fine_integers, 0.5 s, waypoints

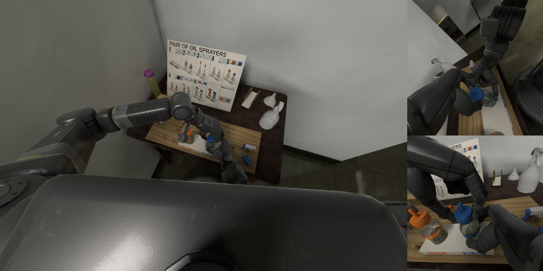R 308 -17 811, 37 64 -67, 87 -50 0, 39, tips 15 18 125, 24 72 126, 7 72 126, -11 43 56, -22 42 51. L 308 -10 880, 0 0 -100, 3 100 0, 29, tips 15 -25 124, 24 -69 125, 6 -69 125, -10 -41 57, -22 -41 52. Base. Head 4 64. Camera 54 5 1427, 44 3 -90, 6 -100 0
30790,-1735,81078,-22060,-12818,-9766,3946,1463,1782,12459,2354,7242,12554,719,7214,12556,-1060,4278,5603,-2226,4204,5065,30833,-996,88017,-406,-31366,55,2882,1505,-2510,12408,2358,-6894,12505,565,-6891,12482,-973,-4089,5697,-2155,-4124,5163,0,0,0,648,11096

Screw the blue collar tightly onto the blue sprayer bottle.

30854,-1703,81038,-22036,-12808,-9763,2475,1933,6105,10854,2086,4912,11858,578,4976,11650,-1080,4300,5605,-2185,4206,5048,30962,-1031,87910,-16915,-26354,77,1350,1607,-4435,11904,2264,-5974,12291,553,-6072,12170,-1020,-4328,5570,-2148,-4202,5083,-1,7,0,640,11096
